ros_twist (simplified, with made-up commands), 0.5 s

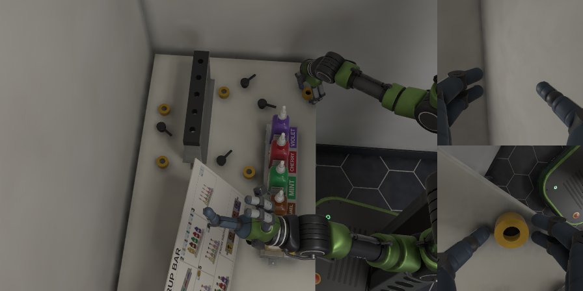R 374 -364 19, -4 4 -100, -78 62 6, 50, tips 0 -34 145, 12 33 147, -12 33 147. L 461 323 692, 45 12 88, 85 23 -47, 63, tips 0 41 146, 12 -40 147, -12 -40 146. Base. Camera 393 579 1548, 13 -39 -91, -96 -29 -1

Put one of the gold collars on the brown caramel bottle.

right_twist: {linear: {x: 0.000, y: -0.001, z: 0.001}, angular: {x: 0.00, y: 0.00, z: 0.00}}
right_gripper: {position: 0.032}
right_thumb: {thumb_x: 0.000, thumb_y: 0.018, thumb_z: 0.000}
right_index: {index_x: 0.000, index_y: -0.019, index_z: 0.000}
right_middle: {middle_x: 0.000, middle_y: -0.018, middle_z: 0.000}
left_twist: {linear: {x: 0.000, y: 0.000, z: 0.000}, angular: {x: 0.00, y: 0.00, z: 0.00}}
left_gripper: {position: 0.063}
left_thumb: {thumb_x: 0.000, thumb_y: 0.000, thumb_z: 0.000}
left_index: {index_x: 0.000, index_y: 0.000, index_z: 0.000}
left_middle: {middle_x: 0.000, middle_y: 0.000, middle_z: 0.000}
cmd_vel: {linear: {x: 0.000, y: 0.000}, angular: {z: 0.000}}
